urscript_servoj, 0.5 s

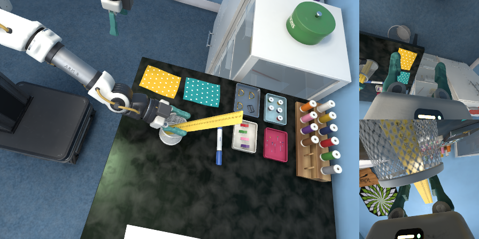R joints -38 84 -50 60 18 -15 38, 755 -67 124, 95 -2 -32, 2 100 0, 39. L joints -1 28 0 97 0 55 1, 497 173 200, 0 0 -100, 0 100 0, 72. Torso joints 625. Camera 705 -281 678, 6 38 -92, 97 20 15
servoj([-0.6573, 1.4669, -0.8717, 1.0450, 0.3205, -0.2687, 0.6708]) # right
rq_move(116) # right
servoj([-0.0198, 0.4942, -0.0084, 1.6879, 0.0046, 0.9584, 0.0094]) # left
rq_move(0) # left
set_torso([0.625])

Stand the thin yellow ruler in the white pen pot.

servoj([-0.7365, 1.3583, -0.8457, 1.2514, 0.2732, -0.3477, 0.6735]) # right
rq_move(0) # right
servoj([-0.0196, 0.4927, -0.0084, 1.6899, 0.0047, 0.9575, 0.0093]) # left
